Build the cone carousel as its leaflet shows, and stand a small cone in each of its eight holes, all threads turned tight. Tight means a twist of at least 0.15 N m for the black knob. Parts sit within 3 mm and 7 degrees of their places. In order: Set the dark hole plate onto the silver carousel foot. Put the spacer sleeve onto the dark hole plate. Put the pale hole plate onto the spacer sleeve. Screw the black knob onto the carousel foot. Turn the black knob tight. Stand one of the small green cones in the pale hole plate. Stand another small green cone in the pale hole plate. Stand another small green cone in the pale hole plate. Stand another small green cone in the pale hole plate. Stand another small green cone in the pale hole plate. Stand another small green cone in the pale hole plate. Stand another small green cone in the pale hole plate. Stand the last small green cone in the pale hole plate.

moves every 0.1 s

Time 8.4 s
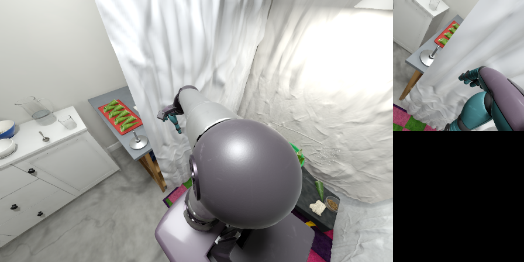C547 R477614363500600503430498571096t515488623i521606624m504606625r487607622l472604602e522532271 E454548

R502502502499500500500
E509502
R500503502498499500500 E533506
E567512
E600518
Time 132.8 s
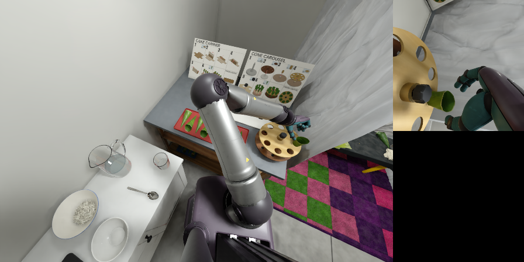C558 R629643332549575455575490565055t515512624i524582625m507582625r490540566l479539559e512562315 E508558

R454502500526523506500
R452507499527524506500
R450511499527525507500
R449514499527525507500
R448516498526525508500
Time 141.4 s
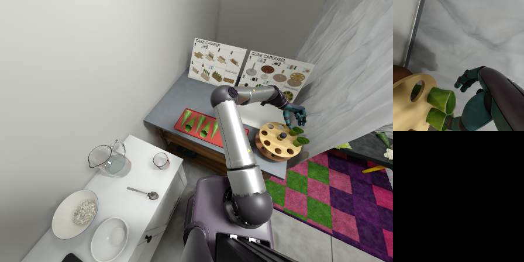C558 R638647349528553420595499532055t515512624i524582625m506582626r490540565l479539559e528586335 E508558

R447485506520509499500
R434496504523511499500
R428502503524512499500
R425507502524512500500
R424509501524511500500
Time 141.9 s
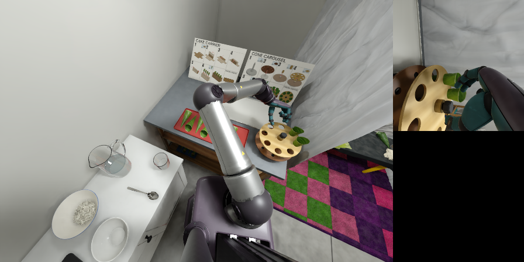C558 R612646352518575437598490517055t515512624i524582625m506582626r490540566l479539560e511577325 E508558

R424510501523511500500e450493465
R424511500522511500500
R424512501522511500500
R425512501522511500500
R424513501522511500500
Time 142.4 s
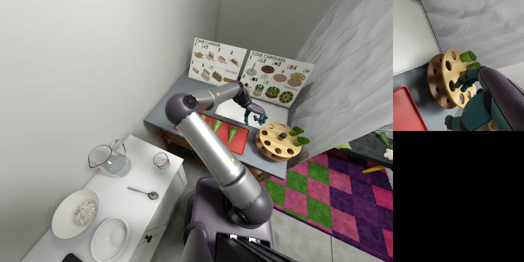C558 R581651354512592462599486498055t515512624i524582625m506582626r490540566l479539560e491575310 E508558

R424514500522511500500
R424515500522511500500
R425515500523511500500
R425516500523511500500
R425518500523511500500
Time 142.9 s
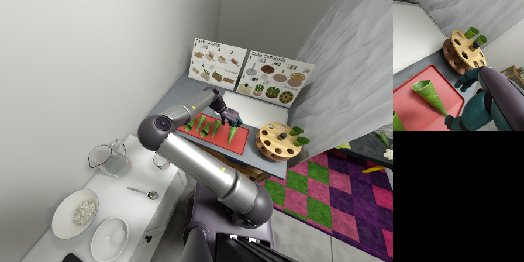C558 R549657356510599492597489479055t515512624i524582625m506582626r490540566l479539560e476578291 E508558

R426520500523511500500e469526455
R428523500523511500500
R437526500523510500500
R448527499521509500500
R467520499514507500500
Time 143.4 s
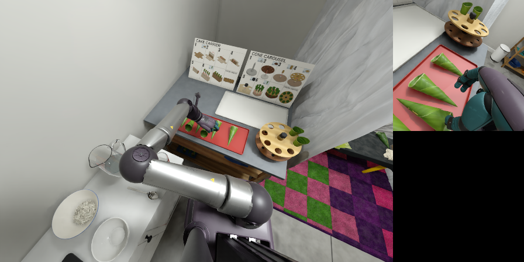C558 R522667358512597522592497462055t515512624i524582625m506582626r490540566l479539560e465589275 E508558

R483511499
hold
R499501499501500501500
hold
hold
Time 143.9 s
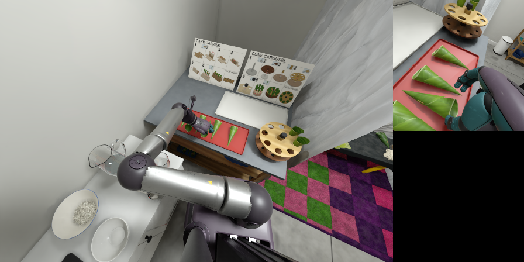C558 R517670358513595528591500459055t515512624i524582625m506582626r490540566l479539560e463592272 E508558

R501499499
R501502500
R501507502500501500500
R502514503
R502520504500502500500
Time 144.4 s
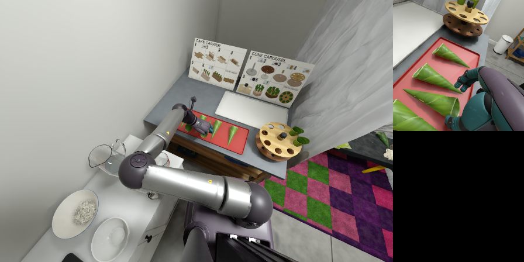C558 R517673359513595528591500458055t515512624i524582625m506582626r490540566l479539560e463594273 E508558

R502523503
R502524503
R502522502t500511500i500489500m500488499
R502516501t500504500i500498500m500498499
R502510500t500503500i500497500m501497500
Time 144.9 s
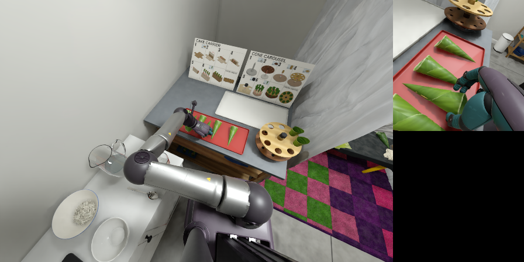C558 R518682360513595528590500457046t516517624i524577625m506578625r490540566l479539560e463599277 E508558

R501505499i500499500m500499500
Rt500505500i500495500m500495500r500500499l500500499
Rt500509499i499494499m500494499r500500497l501500497
Rt500511498i499495499m500494498
Rr500500497l501501497
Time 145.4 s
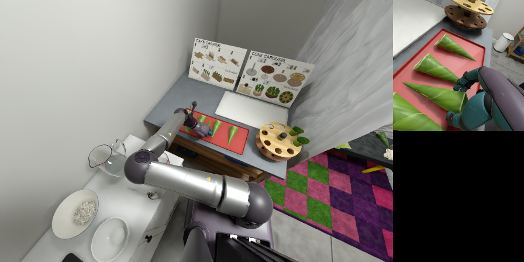C558 R518683360513595528590500457040t515519624i523573625m506576625r490540563l479539557e463600277 E508558

Rt500511499i500495500m500493499r500500497l501500497
Rr500500497l500500498
Ri500494499m500493499r500500497l500500498
Rt500508499i500495499r500501497l500500498
R501497499t500506499i500497499m500495499l500501498
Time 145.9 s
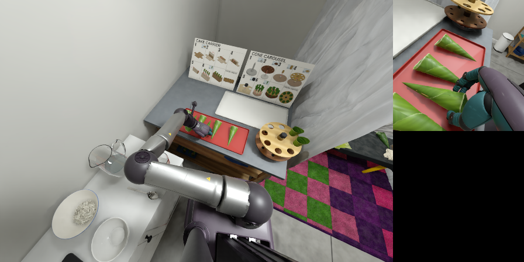C558 R518683360513595528590500457037t515520624i524571625m506574625r490540559l479539553e463600277 E508558

R504484499498499500500t500507499r500501498
R508468500496498500500l500501499
R519452500491496501500r499501499l500501499e509469506
R532443501486494501500t501508498i499496500m500495499
R546442501482492501500
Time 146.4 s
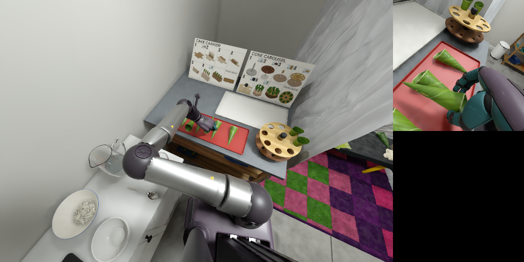C558 R524667360511598518592496462036t515521624i524571625m507573625r490541557l478541552e466591279 E508558

R557446501479490501500t501508499r500502499
R564452500477489500500t500509499i500496499m499495499l500501499
R569457500476489500500t500511498i500495499m499494499
R572461500476489500500
R574465500476489501500t501512498i499495499m500494499
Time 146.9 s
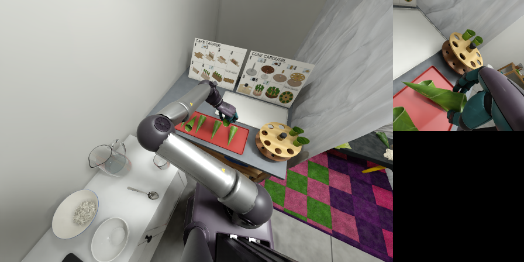C558 R548650360509599490597488477034t515522624i524570625m506572625r490543556l478542551e478576292 E508558

R575468499476489501500
R575470499476489501500t500511498e537490540
R576471499476489500500t500509498
R576473499476489500500t500508498i500496499
R576475499475488500500t500507499m500495499
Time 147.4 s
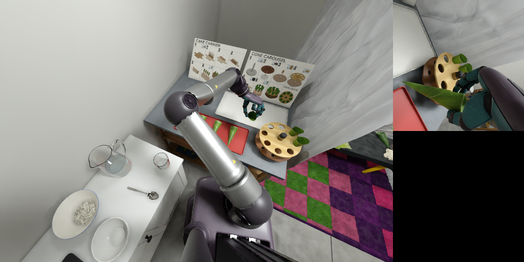C558 R581637359512589455599486499033t516522624i524570625m506572626r490543556l478542551e494571309 E508558

R577476499475488501500t500507499i500497500m500496499
R577478499475488501500
R578480499474488501500
R577484499473488501500t500507499l501500501
R576489499473487501500t500506499i500498499m500497499r500499501l501499501
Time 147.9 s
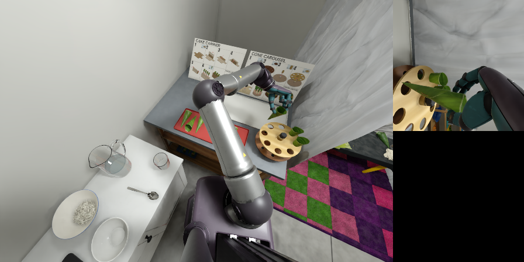C558 R613628358520567429598492520034t515521624i524570626m506572626r490543556l478542551e513572323 E508558

R568498498474487501500t500505499r500499502l501499502
R557507498476488501500t500504499r500499502
R537509498483492500500t500506499
Rt500510499i499496500m500495499
Rr500501499l500500499
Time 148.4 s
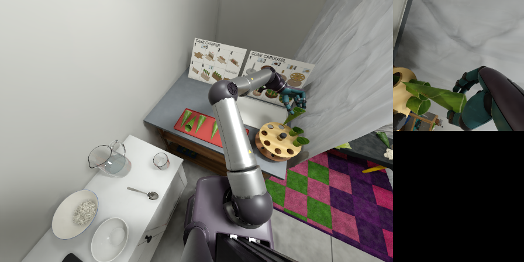C558 R631629357529547417594500533034t515521624i524570625m506572626r490542558l479541553e526579331 E508558

Rt500508499i500497500m500496499r500501498
R501500499t500506499
Rt500504499i500498499m500497499r500499500
R501506499501500501500i500499499r500499502l500500502
R501518498502500501500t500503499m500498499r500499503
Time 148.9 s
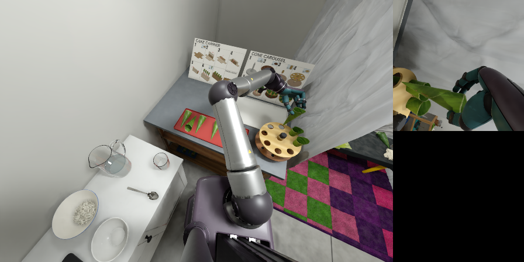C558 R631630357529547417594500533035t515521624i524570625m506572626r490542558l478541553e526580332 E508558

R502529497502500502500t500505499l501499502
R502535497t500508499i499497500m500496499e500518507
R501536498502500501500t501509499r500500499l500500499
R500535498m500495499r500501498
R500534499l500501498
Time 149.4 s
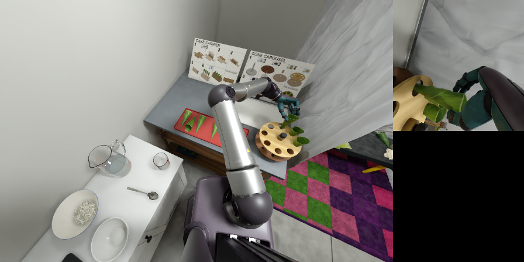C558 R631643356529549418594501533035t516521624i523570626m506572625r490542558l478541553e526585334 E508558

R500533499t500507499r500501498
R500531499
R500527500t500506499m500496499
R500520499t500503500i500499500m500498500r500500501
R500512499t500501500i500501500m500501500
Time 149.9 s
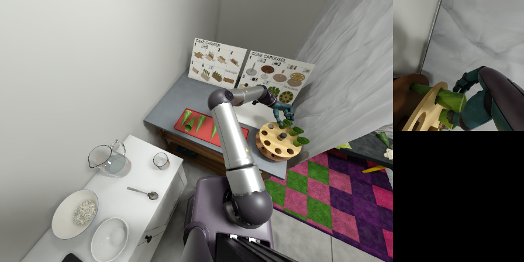C558 R631655356529549418594501533036t516521625i524570626m506572626r490543558l478541552e527592336 E508558

Rt500498500i500502500m500502500
Rt500496500i500504500m500504500
Rt500490500i500511500m500509500r500499501l500499502
Rr500500503l500499504
Rt500495500i500506500r500498506l500499503
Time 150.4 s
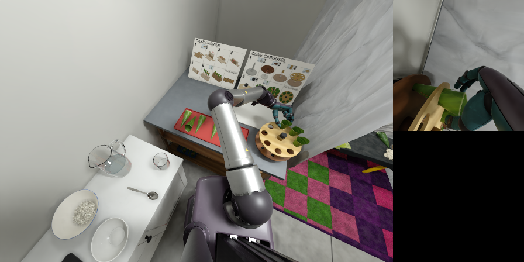C558 R631656356529549418594501533053t515512625i524580626m507581626r490542559l478540554e527593336 E508558

Rt500499500m500501500
R500497500t500501500l500500502
R498487506r500500502
R495475512
R487468515503501500500l500500502
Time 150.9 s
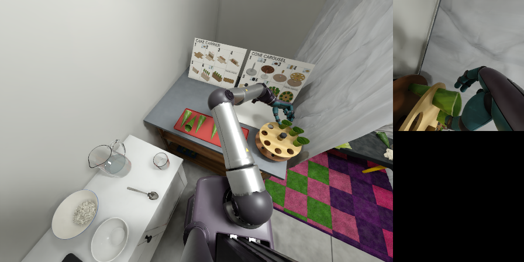C558 R630651359529550418594501533055t515512625i524582626m507582626r490541565l478540557e527591336 E508558

R478468513507503500500
R461476510514506500500l501499502
R446485506519509500500
R433494503522510499500
R426501501522511499500
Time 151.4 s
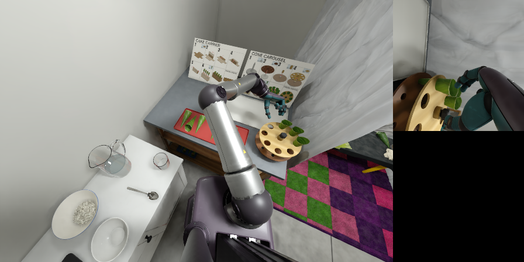C558 R614644363523564427597494525055t515512625i524582626m507582626r490541566l479539560e517582330 E508558

R424505501522511499500e453489473
R424507501521511500500e455492472
R424508501521510500500
R424510500521510500500
R424510500521510500500
